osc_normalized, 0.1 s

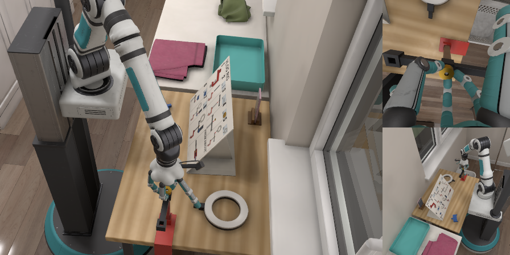R 354 -372 997, 0 1 -100, -75 -66 -1, 23, tips 0 -19 146, 108 -35 133, 14 15 146, -8 17 147, -105 -34 136. Base. Camera 406 -1100 2045, 1 69 -72, 100 3 4

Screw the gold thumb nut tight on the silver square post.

[0.000, 0.000, 0.000, 0.003, 0.000, -0.137, 0.90, 0.000, 0.014, -0.014, -0.016, 0.005, 0.014, -0.016, -0.010, -0.012, 0.004, -0.015, -0.010, 0.009, 0.003, 0.006, 0.000, 0.000, 0.000]
